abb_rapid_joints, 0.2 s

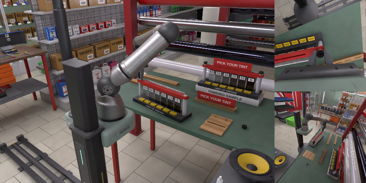R joints 51 51 90 125 -57 69 -97, 413 101 167, 0 0 -100, 26 97 0, 25. Torso joints 565. Base. Camera -654 -767 715, 69 58 -43, 63 -78 -4
MoveAbsJ [50.5,51.0,89.6,125.5,-56.7,68.6,-96.6], vmax, fine, tool0;
g_MoveTo 24.6;
Set_torso [564.7];
Set_base [0.0,0.0,0.0];

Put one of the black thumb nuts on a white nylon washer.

MoveAbsJ [50.5,51.2,89.3,125.5,-57.0,68.4,-96.7], vmax, fine, tool0;
g_MoveTo 14.6;
